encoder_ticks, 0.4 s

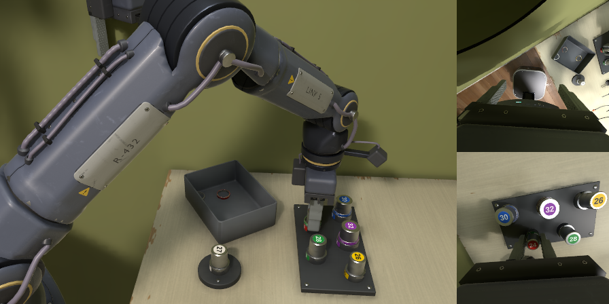R joints 10 43 -8 77 -17 56 53, 545 -359 38, 0 0 -100, -87 -50 0, 30. L joints -38 33 -1 72 -15 87 40, 446 -11 286, 0 0 -100, 0 -100 0, 110. Torso joints 469. Camera -46 -632 586, 66 52 -54, 62 -78 0
2164,2539,1954,2922,1857,2683,2649,30,1613,2424,2040,2871,1873,3040,2505,110,469

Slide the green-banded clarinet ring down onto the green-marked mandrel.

2152,2506,1954,2912,1860,2728,2645,0,1613,2424,2040,2871,1873,3040,2505,110,469
